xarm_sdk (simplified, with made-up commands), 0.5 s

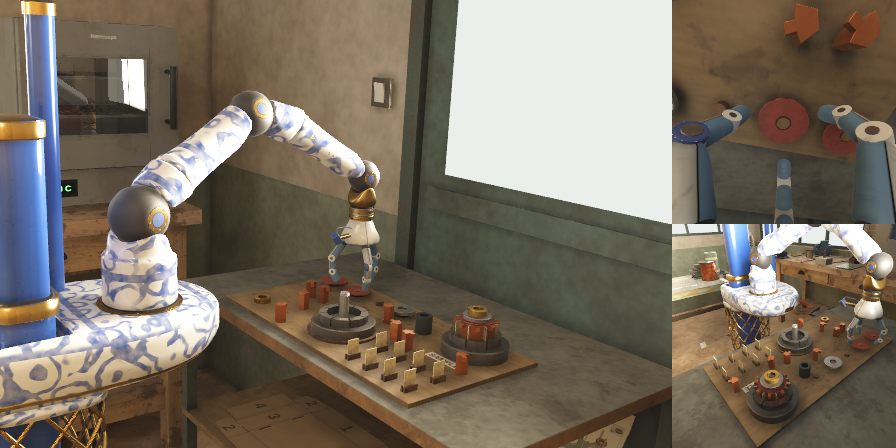R 628 33 52, 0 0 -100, 31 95 0, 86, tips 0 -51 147, 44 26 147, -44 26 147. Base. Camera -487 -1284 583, 60 76 -23, 79 -61 5
arm.set_servo_cartesian([628.1, 32.5, 51.6, 179.8, -0.1, 161.7])
arm.set_gripper_position(517)
arm.move_thumb(0.0, -51.1, 146.7)
arm.move_index(44.4, 25.6, 146.6)
arm.move_middle(-44.4, 25.6, 146.6)
base.move(0.0, 0.0, 0.0)

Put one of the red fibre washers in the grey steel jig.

arm.set_servo_cartesian([628.4, 32.2, 26.8, 179.8, -0.1, 161.7])
arm.set_gripper_position(419)
arm.move_thumb(0.0, -42.5, 146.8)
arm.move_index(36.9, 21.4, 146.6)
arm.move_middle(-37.1, 20.8, 146.6)
base.move(0.2, 0.0, 0.0)
